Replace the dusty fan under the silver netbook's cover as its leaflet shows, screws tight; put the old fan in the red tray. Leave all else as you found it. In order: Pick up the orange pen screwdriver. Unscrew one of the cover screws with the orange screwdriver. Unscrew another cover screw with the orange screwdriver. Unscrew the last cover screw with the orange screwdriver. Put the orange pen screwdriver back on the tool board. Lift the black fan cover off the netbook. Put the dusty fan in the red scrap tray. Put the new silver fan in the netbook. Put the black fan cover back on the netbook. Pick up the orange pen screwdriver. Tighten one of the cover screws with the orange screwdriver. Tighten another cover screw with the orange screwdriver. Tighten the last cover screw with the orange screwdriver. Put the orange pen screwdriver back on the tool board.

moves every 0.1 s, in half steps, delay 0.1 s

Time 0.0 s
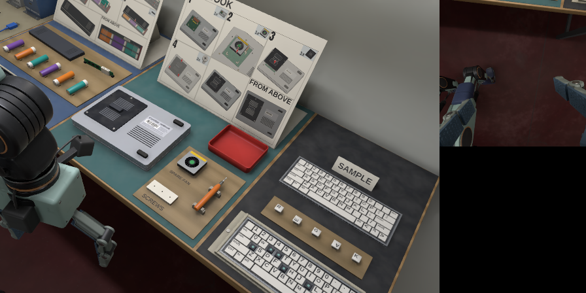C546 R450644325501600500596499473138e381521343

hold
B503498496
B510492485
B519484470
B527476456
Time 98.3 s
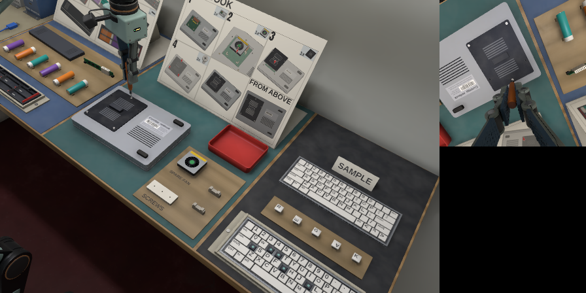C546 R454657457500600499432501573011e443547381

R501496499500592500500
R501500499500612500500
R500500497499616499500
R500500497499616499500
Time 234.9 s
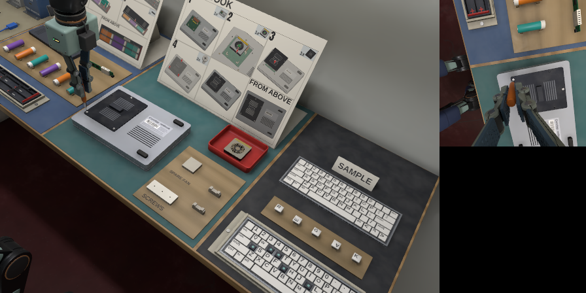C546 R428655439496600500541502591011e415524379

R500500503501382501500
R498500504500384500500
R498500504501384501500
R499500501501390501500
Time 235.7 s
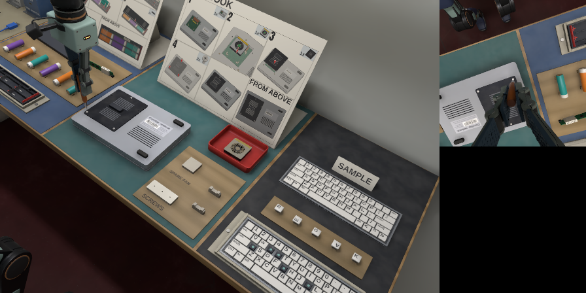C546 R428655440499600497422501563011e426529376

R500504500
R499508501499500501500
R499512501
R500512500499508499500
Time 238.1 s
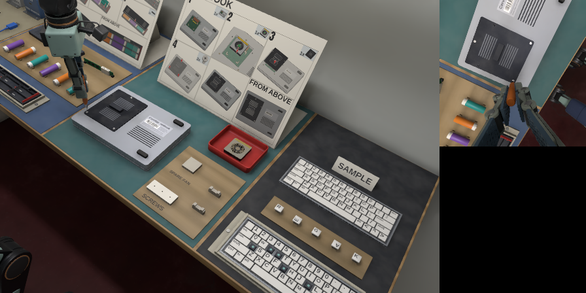C546 R427657440504600501498501400011e392522389

R498508504501620499500
R500508503500620497500
R501508504500620500500
R503508503500618500500
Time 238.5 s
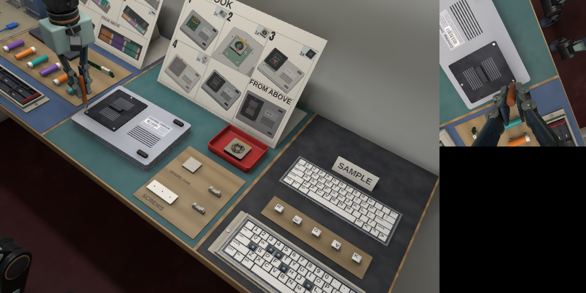C546 R427657440504600497421501439011e384525394

R501508501500618497500
R501506501500610497500
R501496501500570497500
R500488500500518497500
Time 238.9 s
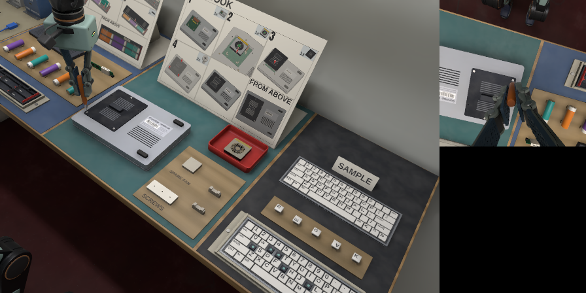C546 R428657441500600495401501516011e379529399

R499488499500456500500
R497494500501406501500
R497500500500386503500
R497500500500386500500
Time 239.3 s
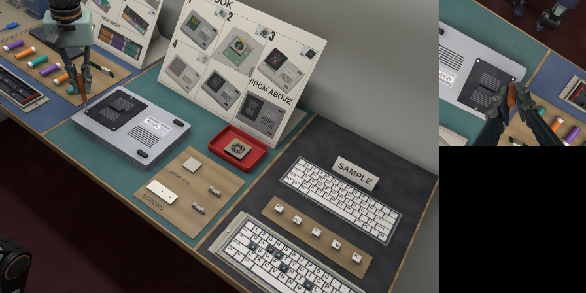C546 R428655441502600496404501473011e380527397

R499500499501384501500
R497500497500382503500
R499500496500382503500
R500500497501382501500
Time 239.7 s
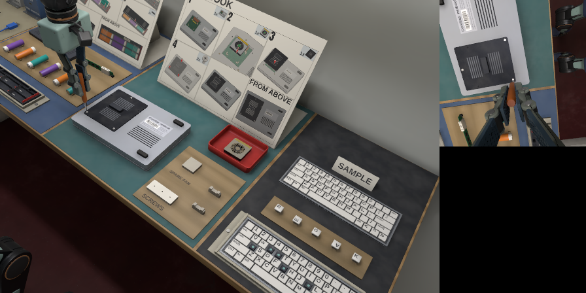C546 R427655440504600499460501408011e386524392

R500500497501384501500
R500500497501384501500
R501500499501382501500
R502500496499382501500
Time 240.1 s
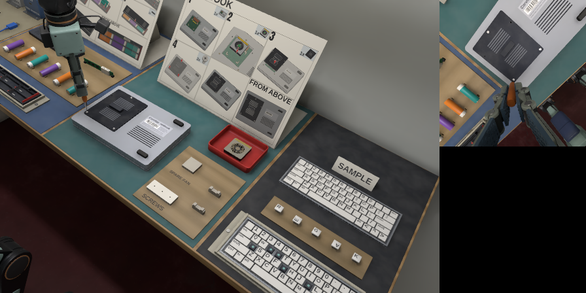C546 R427655440503600503546501411011e394521386

R503500497499382501500
R501500499501384501500
R501500499501384501500
R503500500501382501500
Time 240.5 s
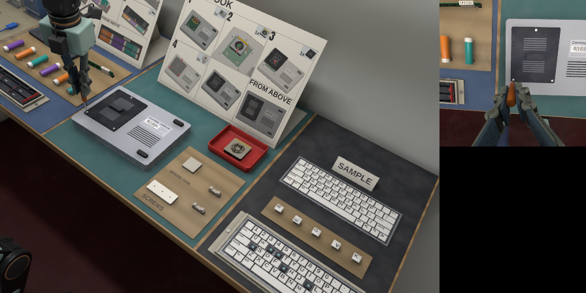C546 R427655439500600504598501480011e402521382

R504502502499382501500
R504502502500382500500
R501500501501382501500
R501500501501382501500
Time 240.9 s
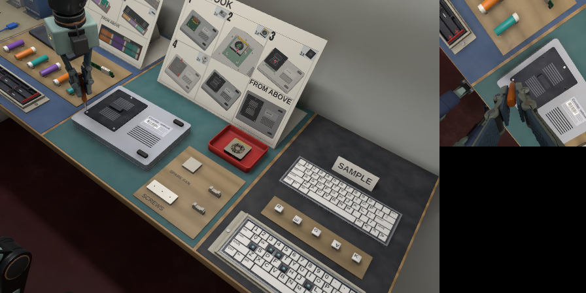C546 R428655439497600502583501555011e410522380

R503500503501384501500
R501500504501384501500
R500500503500384500500
R500500503500382500500
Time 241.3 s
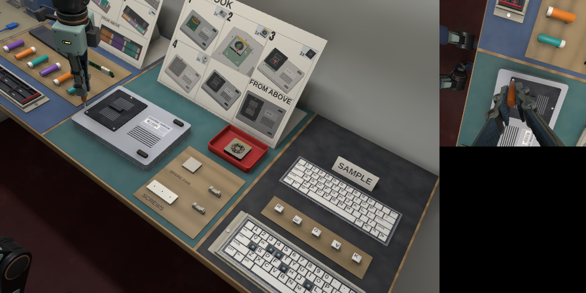C546 R428655440496600499498501600011e418525378

R497502503500382500500
R497502503501392501500e521512497
R499500501500434500500
R500498500500478500500
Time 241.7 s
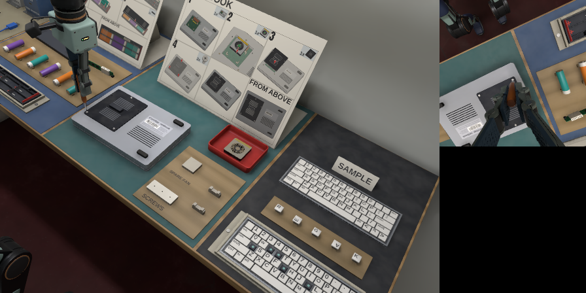C546 R428656440498600496425501567011e424528377

hold
hold
R500504500499500501500
R500508500
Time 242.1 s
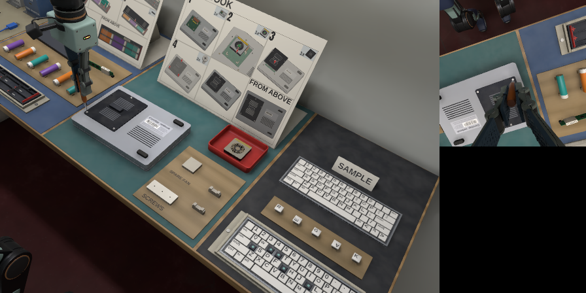C546 R428655440498600496423501563011e424528377

R500512500
R500510500500508500500
R501508499500550500500
R503508497500594500500
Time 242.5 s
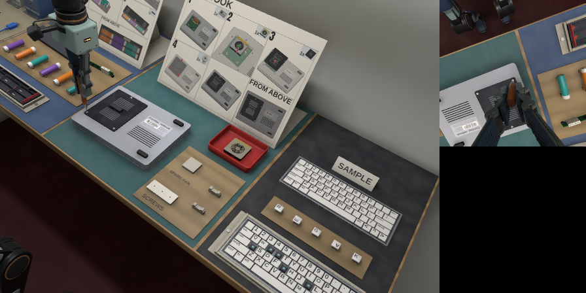C546 R428657440498600496427501569011e425529378

R502508496499614499500
R499508496499618499500
R499508496499620499500
R499508496499618499500
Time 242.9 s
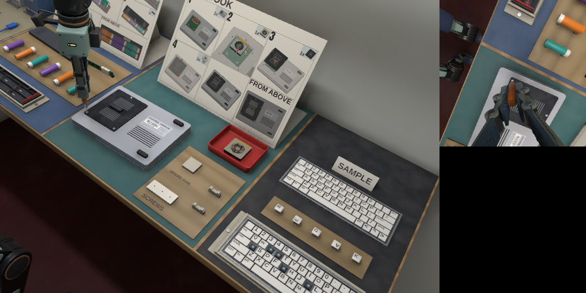C546 R428657440495600500503501600011e420526379

R499508496497620500500
R497508497497620500500
R496508496497620500500
R494508497499620499500
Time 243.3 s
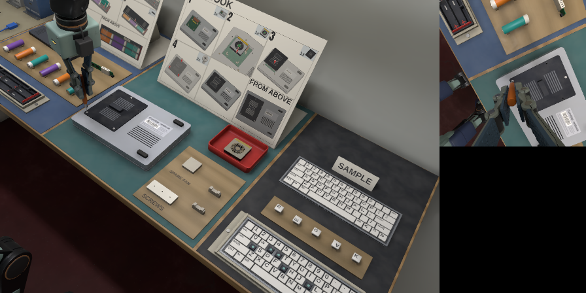C546 R428657439496600503580501560011e412523380

R494508497497620500500
R496508498497618500500
R496508498497618500500
R496508498500620500500
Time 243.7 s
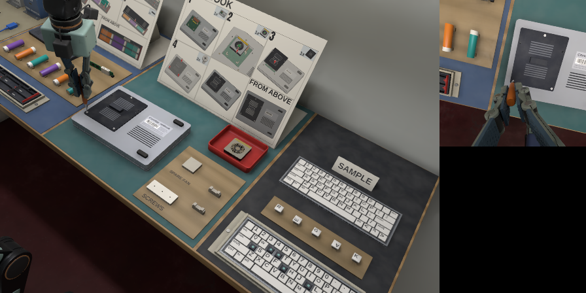C546 R428657439501600505597501476011e403522383

R497508500500620500500
R496508501499618501500
R497508503499620501500
R497508503499620499500
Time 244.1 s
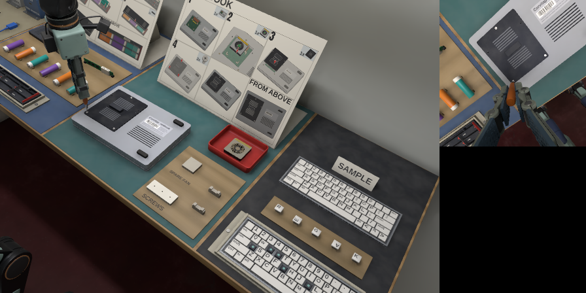C546 R427657440504600502542501409011e395522387

R497508503499620499500
R497508503501618499500
R500508503501618499500
R500508503501620499500
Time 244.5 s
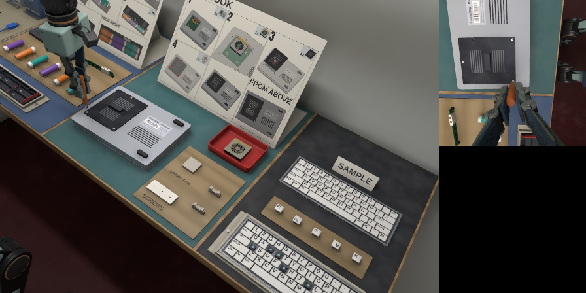C546 R427657440505600498455501411011e386524392

R501508504500620500500
R503508503501620499500e463526531
R503508503500620497500e463526531
R501506501500610497500e469522526
